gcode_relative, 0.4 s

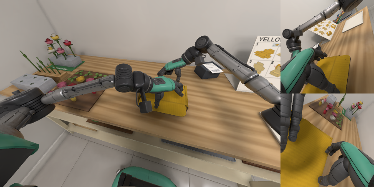R 584 -20 933, -6 2 -100, 7 100 2, 73, tips 13 3 124, 24 90 126, 6 90 125, -10 40 66, -22 39 60. L 419 -23 966, 19 -28 -94, -51 79 -34, 96, tips 15 12 123, 21 -104 125, 4 -106 125, -13 -107 122, -28 -104 102. Base. Camera 146 21 1274, 66 19 -72, 24 -97 -4

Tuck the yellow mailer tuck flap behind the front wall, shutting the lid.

T1 G91 G1 X0.0 Y0.0 Z0.0 A-0.2 B0.1 C0.0 S72.3
T1 M100 (thumb) 1.1 -0.7 -0.3
T2 G91 G1 X-1.0 Y1.7 Z-28.5 A-1.3 B-1.1 C1.6 S96.0
